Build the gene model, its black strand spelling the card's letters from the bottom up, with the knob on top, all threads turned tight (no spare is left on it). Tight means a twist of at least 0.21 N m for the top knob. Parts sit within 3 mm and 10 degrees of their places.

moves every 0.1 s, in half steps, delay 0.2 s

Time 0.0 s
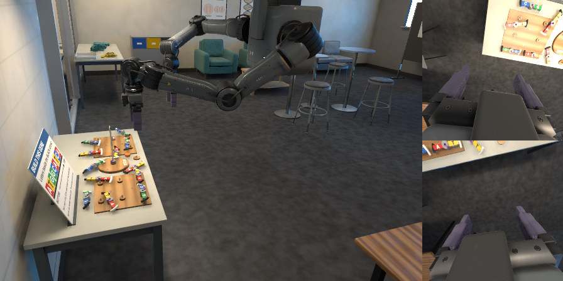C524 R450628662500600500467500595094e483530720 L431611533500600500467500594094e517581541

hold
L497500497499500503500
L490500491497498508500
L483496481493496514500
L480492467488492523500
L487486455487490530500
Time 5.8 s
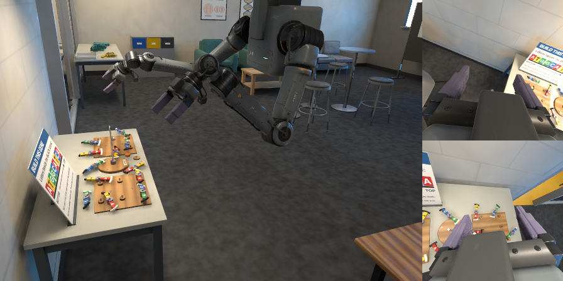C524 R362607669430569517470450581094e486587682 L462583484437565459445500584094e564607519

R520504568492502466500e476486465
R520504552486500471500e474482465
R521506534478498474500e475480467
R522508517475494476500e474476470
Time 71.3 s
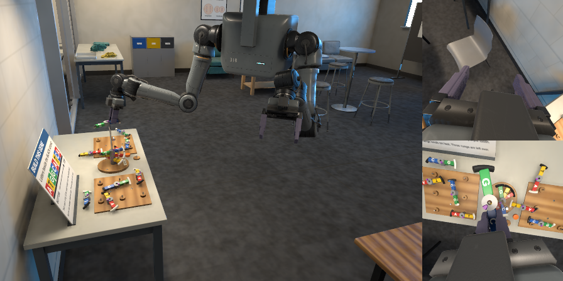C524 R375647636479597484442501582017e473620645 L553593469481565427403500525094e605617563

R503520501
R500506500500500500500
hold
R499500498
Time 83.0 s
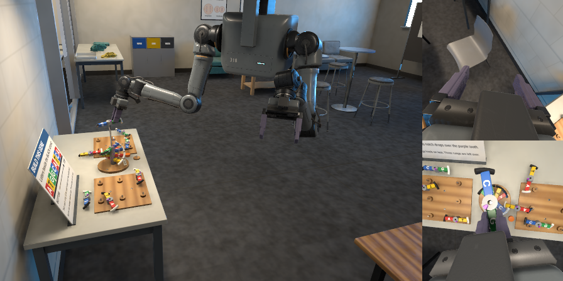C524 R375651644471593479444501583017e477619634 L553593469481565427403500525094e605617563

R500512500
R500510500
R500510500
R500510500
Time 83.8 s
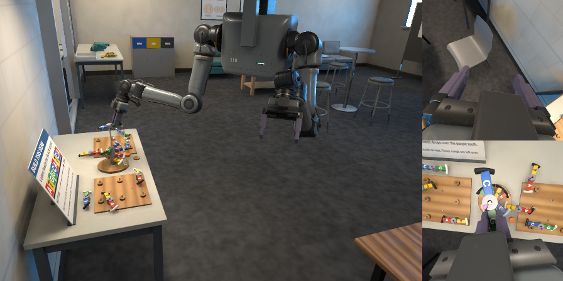C524 R375655644469593479444500583017e478619634 L553593469481565427403500525094e605617563

hold
hold
R498504501497494503500
R497510503494486507500
R495514504495476504500
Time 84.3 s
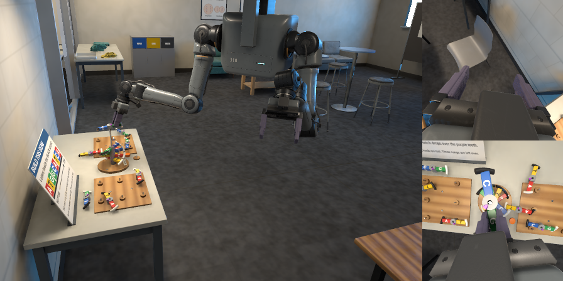C524 R375656644468592478443500582017e479619632 L554593469481565427403500525094e605617563

R495514504499468503500
R493516505499464503500
R493518505500464500500
R492516506500464500500
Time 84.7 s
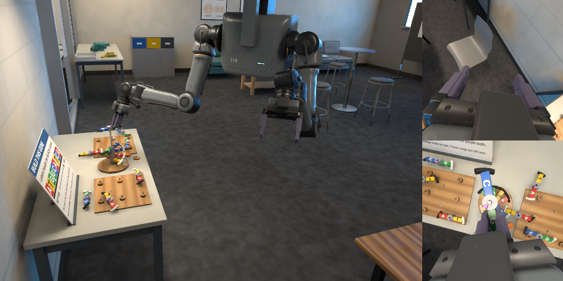C524 R375659645470591470430500572017e474616627 L554593469481565427403500525094e605617563

R492516506500464500500
R493516503500466500500
R493516503500466500500
R493518503500464500500
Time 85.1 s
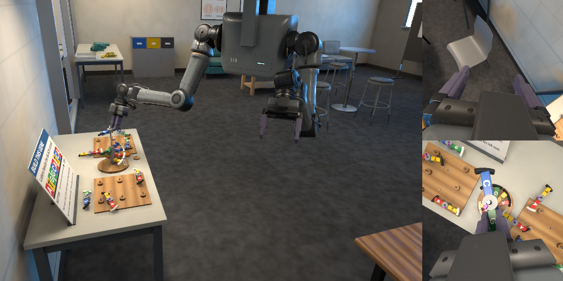C524 R373663646481591462411500547017e463613630 L554593469481565427403500525094e605617563

R490518502500464500500
R492518501500464500500
R492516501500466500500
R492516501500466500500
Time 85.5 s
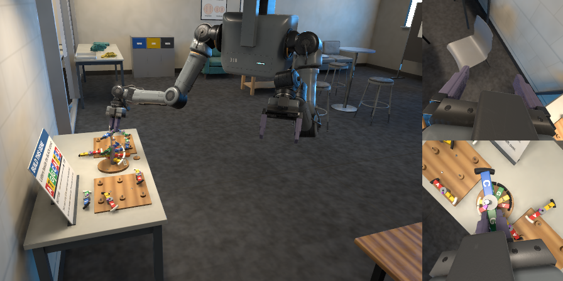C524 R371667647490591459403500524017e457611634 L553593469481565427403500525094e605617563

R491516499500464500500
R491516499500464500500
R490518498500464500500
R490518498500466500500
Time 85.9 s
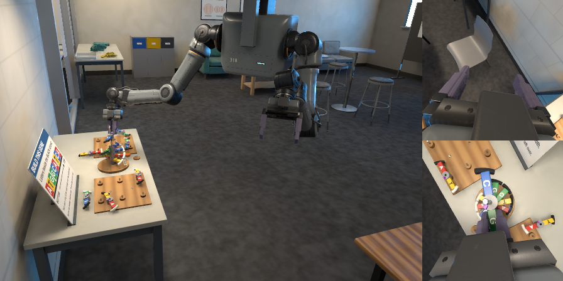C524 R369671647504591458400501493017e448608644 L553593469481565427403500525094e605617563

R490518498500468500500
R495528498499480503500
R497536499
R500532500500500500500
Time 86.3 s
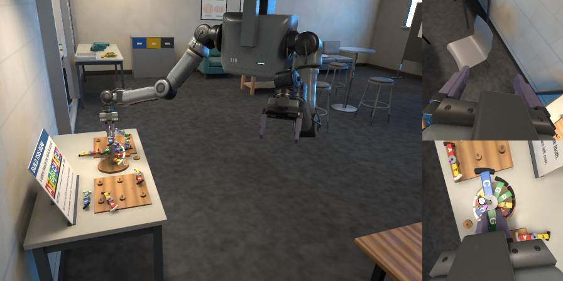C524 R367675646515591460405501468017e442605652 L553593469481565427403500525094e605617563

R500520500
R500512500
R500510500
hold
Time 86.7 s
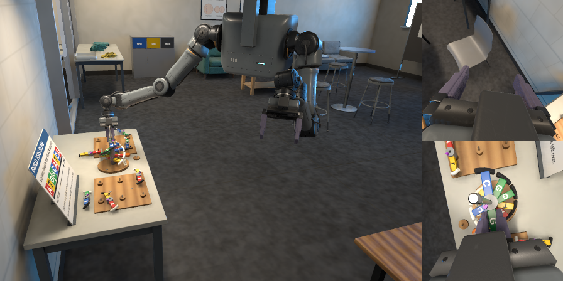C524 R367681646515591460406501467017e441604655 L553593469481565427403500525094e605617563

hold
hold
R500502500500500500510
hold
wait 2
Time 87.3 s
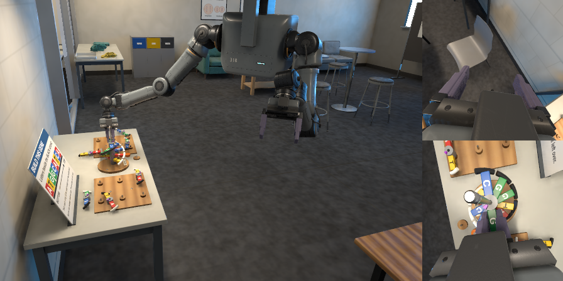C524 R367682646515590460406500467017e441604656 L553593469481565427403500525094e605617563

hold
hold
hold
hold
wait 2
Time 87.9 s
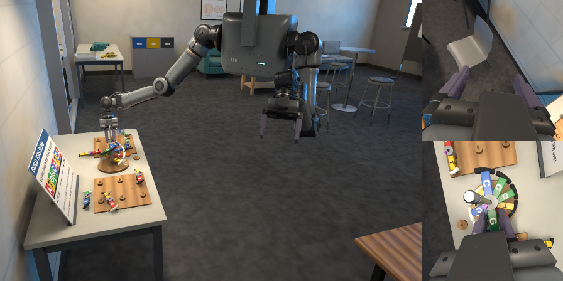C524 R367683646515590460406501467027e441604656 L554593469481565427403500525094e605617563

R500490504500502500500
R497474512
R493448518503514501500
R490418528508532503500
R499412524509548505505
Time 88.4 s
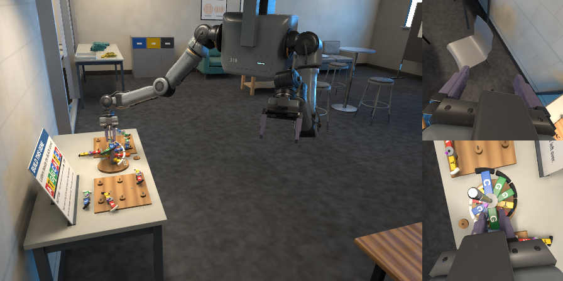C524 R367678648513591460405500469027e442605653 L554593469481565427403500525094e605617563

R508420514509558505500
R516434502507564501500
R519442494505566502500
R522450486503566501500
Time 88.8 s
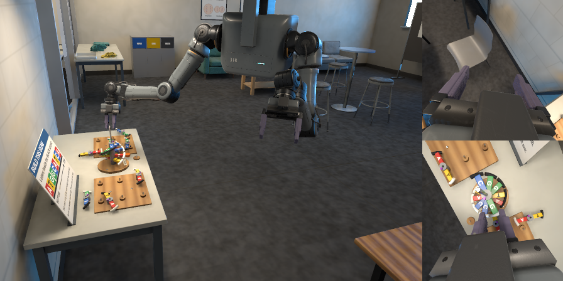C524 R367660653495593465400497507031e452610638 L554593469481565427403500525094e605617563

R527460482500566500500
R527468477498566501500
R529476472496566502500
R532486467496564500500
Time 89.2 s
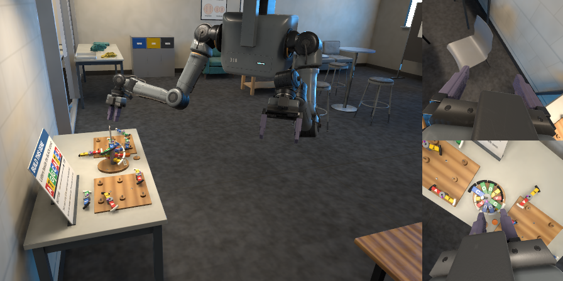C524 R371651650480594472413496549032e463613631 L553593469481565427403500525094e605617563

R533494464495564498500
R533502460495566498500
R538510456493566499500
R540518450493564499500
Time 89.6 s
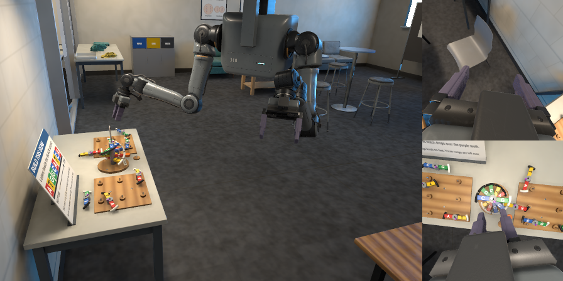C524 R378647643468593483447498585032e481620635 L554593469481565427403500525094e605617563

R541526443493564499500
R543536438493564499500
R547544432495564498500
R551554426497566497500
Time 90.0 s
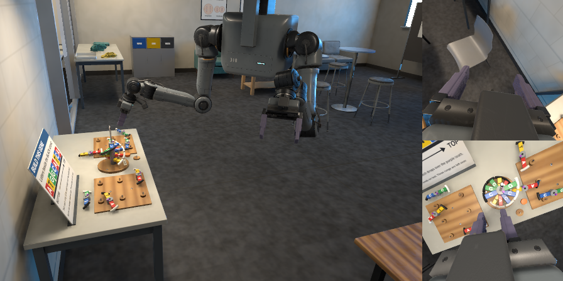C524 R388652631464593498501503600032e489622667 L553593469481565427403500525094e605617563

R554562423497566499500
R554570418499564498500
R555576416502564499500
R553580416504564500500
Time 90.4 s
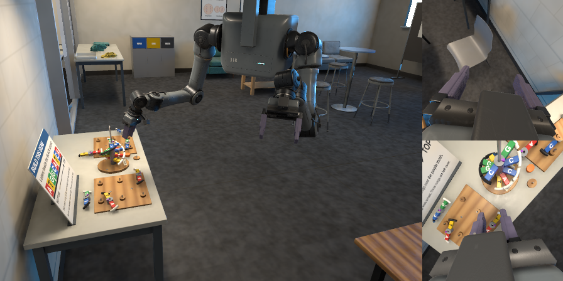C524 R401665614467593514549504587032e471617676 L553593469481565427403500525094e605617563

R552584419507564501500
R547588428507558501500
R537590443507550501500
R526578469507536501500
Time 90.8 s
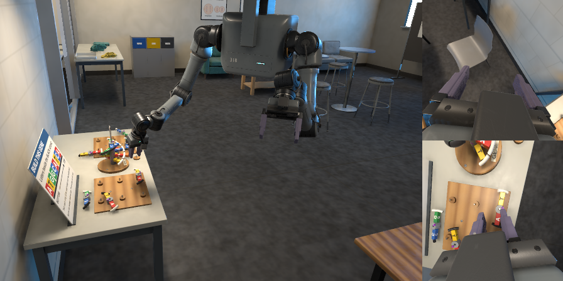C524 R411681599476592530581502558032e463617660 L553593469481565427403500525094e605617563

R512554493504520500500
R501530506
R498512505
hold
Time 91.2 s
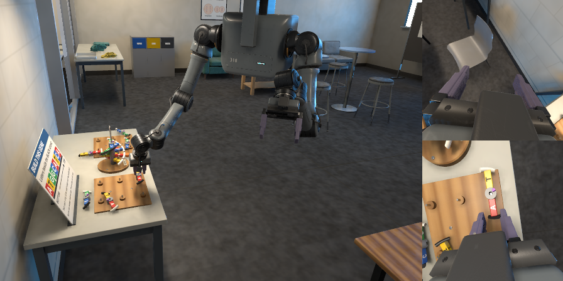C524 R417697591486590541594500533032e467617639 L554593468481565427403500525094e605617563

hold
hold
R495518509
R492534517
